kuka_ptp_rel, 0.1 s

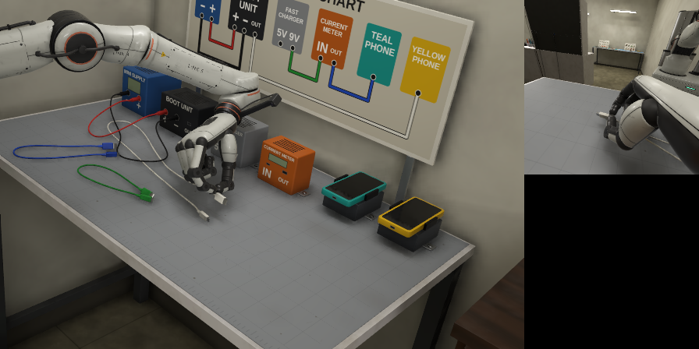R joints -6 70 42 -104 154 110, 669 -127 42, -6 -57 -82, -92 -28 27, 0, tips 24 57 154, 26 79 155, 9 63 90, -14 61 81, -31 59 73. Torso joints 460. Base. Camera 170 -1178 674, 45 78 -44, 89 -43 14

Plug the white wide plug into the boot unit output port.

PTP_REL {A1 -0.23, A2 -3.99, A3 4.34, A4 5.97, A5 -5.71, A6 3.91}
